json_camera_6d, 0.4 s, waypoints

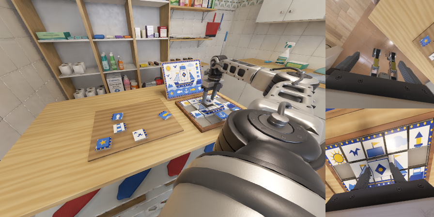R 272 -55 649, 0 81 58, 92 -23 31, 54. L -354 110 88, 0 81 58, 62 -46 64, 110. Base. Head -52 36. Camera 387, 0 -81 -58
{"right": {"position": [0.272, -0.055, 0.649], "rotation": [-0.387, -0.534, 0.752, 0.922, -0.225, 0.314], "gripper": 0.054}, "left": {"position": [-0.354, 0.110, 0.088], "rotation": [-0.785, -0.361, 0.503, 0.619, -0.457, 0.639], "gripper": 0.110}, "base": [0.000, 0.000, 0.000], "head": [-0.902, 0.621]}

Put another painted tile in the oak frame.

{"right": {"position": [0.271, -0.045, 0.654], "rotation": [-0.379, -0.536, 0.754, 0.926, -0.221, 0.308], "gripper": 0.045}, "left": {"position": [-0.354, 0.110, 0.088], "rotation": [-0.785, -0.361, 0.503, 0.619, -0.457, 0.639], "gripper": 0.110}, "base": [0.000, 0.000, 0.000], "head": [-0.902, 0.621]}
